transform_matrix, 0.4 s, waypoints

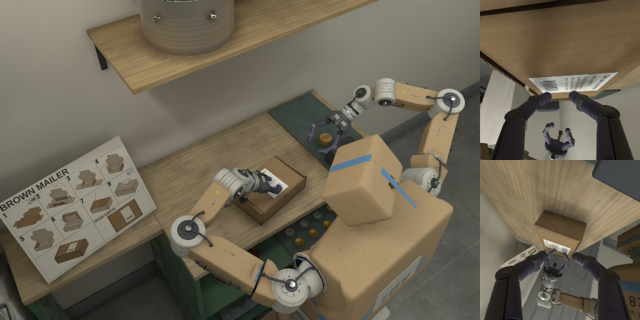R 408 -211 156, 16 74 -66, -93 -11 -35, 39, tips 0 -28 146, 0 28 146. L 408 -11 91, 7 -74 -67, 100 6 4, 27, tips 0 22 146, 0 -21 146. Base. Camera -240 665 1269, 51 -42 -75, -63 -78 0
right matrix: 0.329 -0.931 0.155 0.408 -0.667 -0.113 0.736 -0.211 -0.668 -0.346 -0.659 0.156; gripper: 0.039; thumb: 0.000 -0.028 0.146; index: 0.000 0.028 0.146
left matrix: -0.012 0.998 0.069 0.408 0.672 0.059 -0.738 -0.011 -0.740 0.038 -0.671 0.091; gripper: 0.027; thumb: 0.000 0.022 0.146; index: 0.000 -0.021 0.146
base: 0.000 0.000 0.000

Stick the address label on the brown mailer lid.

right matrix: 0.329 -0.932 0.155 0.408 -0.667 -0.113 0.736 -0.211 -0.668 -0.346 -0.659 0.155; gripper: 0.040; index: 0.000 0.028 0.147
left matrix: -0.013 0.998 0.067 0.407 0.672 0.058 -0.739 -0.011 -0.741 0.035 -0.671 0.077; gripper: 0.028; index: 0.000 -0.022 0.146
